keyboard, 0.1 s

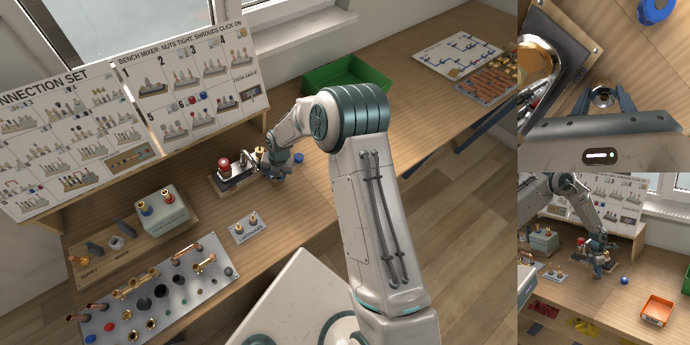R 64 772 462, -1 100 0, 98 1 -20, 46. Base. Head 41 58. Camera 796, 0 85 53, 100 0 0

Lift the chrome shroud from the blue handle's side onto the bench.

> x10
